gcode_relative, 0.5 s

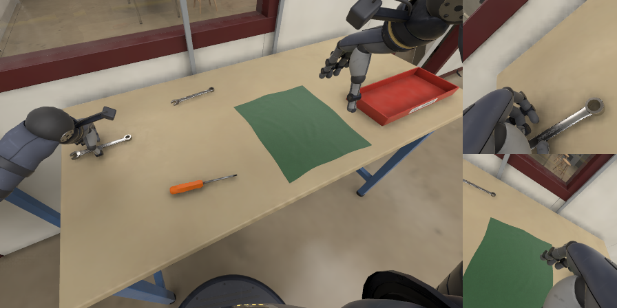R 458 -290 222, 0 0 -100, 100 0 0, 96, tips 15 -12 123, 21 106 124, 4 106 125, -13 107 122, -28 104 102. L 585 318 -1, 4 2 -100, -94 -33 -4, 15, tips 17 -26 106, 17 -68 108, 6 -44 75, -10 -40 66, -21 -39 59. Base. Camera 125 -12 476, 61 -10 -79, -16 -99 0

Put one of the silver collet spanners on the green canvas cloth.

T2 G91 G1 X0.5 Y0.6 Z-4.6 A0.0 B-0.2 C-0.3 S15.7
